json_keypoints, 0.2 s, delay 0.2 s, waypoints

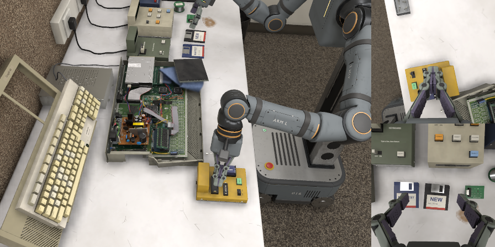R 568 -217 91, 35 0 -94, 0 -100 0, 106. L 467 573 93, 8 39 -92, 98 -18 1, 0. Camera 566 1093 926, 0 -65 -76, -100 -5 4
{"right": {"points": [525.7, -216.9, 203.3, 567.8, -153.7, 91.1, 567.8, -279.6, 90.8]}, "left": {"points": [457.3, 526.9, 203.2, 476.7, 571.5, 93.0, 457.0, 575.0, 92.8]}}

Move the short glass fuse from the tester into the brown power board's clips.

{"right": {"points": [526.9, -216.3, 204.7, 567.7, -153.3, 91.8, 567.7, -279.3, 91.8]}, "left": {"points": [439.8, 537.0, 194.8, 449.7, 581.5, 83.3, 429.7, 581.8, 83.4]}}
